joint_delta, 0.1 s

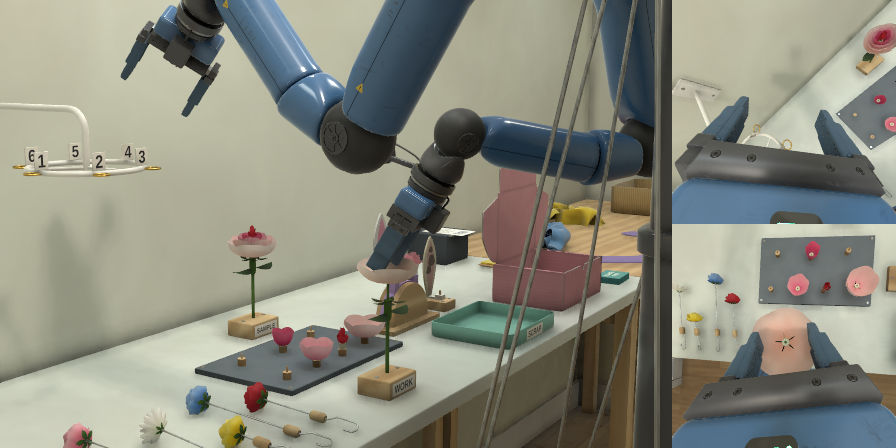R joints -49 -21 122 -19 -78 -140, 337 -31 989, 49 8 -87, 16 -99 0, 63. L joints -9 24 114 2 -95 128, 648 118 1245, 68 -14 -72, -67 -52 -53, 94. Torso joints 845. Base. Camera -385 1310 1296, 51 -84 -16, -86 -52 0

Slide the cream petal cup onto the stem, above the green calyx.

R501499487499513504501 B500500500
